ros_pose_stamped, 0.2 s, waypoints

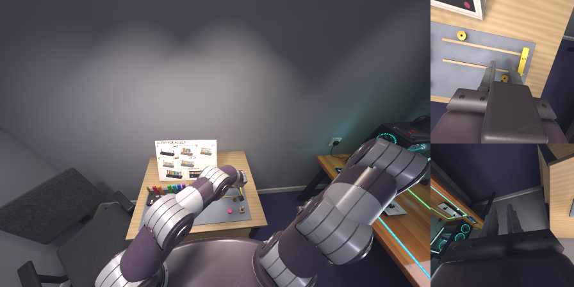R 232 -455 219, 21 -32 -92, 27 93 -26, 22. L 476 -153 115, 36 4 -93, 1 -100 -4, 31. Base. Camera 24 -11 931, 72 -6 -70, -9 -100 0
right_pose: {position: {x: 0.2322, y: -0.4546, z: 0.2190}, orientation: {x: 0.121, y: 0.973, z: -0.150, w: 0.126}}
right_gripper: {position: 0.0216}
left_pose: {position: {x: 0.4757, y: -0.1530, z: 0.1154}, orientation: {x: -0.983, y: 0.000, z: -0.183, w: 0.020}}
left_gripper: {position: 0.0306}
base: {forward: 0.0000, left: 0.0000, turn_left: 0.000}

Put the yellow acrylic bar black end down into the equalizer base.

right_pose: {position: {x: 0.2202, y: -0.4681, z: 0.2129}, orientation: {x: 0.128, y: 0.975, z: -0.146, w: 0.112}}
left_pose: {position: {x: 0.4493, y: -0.1958, z: 0.0972}, orientation: {x: -0.979, y: 0.002, z: -0.203, w: 0.010}}
base: {forward: -0.0002, left: 0.0001, turn_left: 0.000}
